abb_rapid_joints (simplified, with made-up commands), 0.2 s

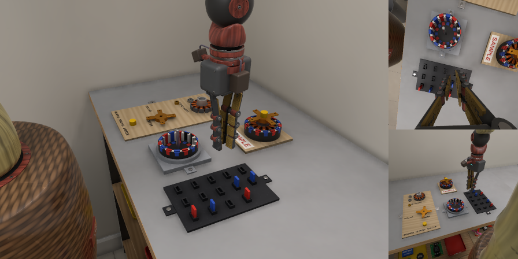R joints -10 6 35 107 2 33 68, 483 88 99, -1 1 -100, 86 52 0, 14. Torso joints 261. Camera 335 -479 471, 13 85 -51, 99 -16 -1
MoveAbsJ [-10.3,6.0,34.5,106.9,1.6,32.6,67.8], v10, fine, tool0;
g_MoveTo 14.0;
Set_torso [260.6];

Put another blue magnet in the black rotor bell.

MoveAbsJ [-5.5,9.2,35.4,104.5,0.2,30.5,77.4], v300, fine, tool0;
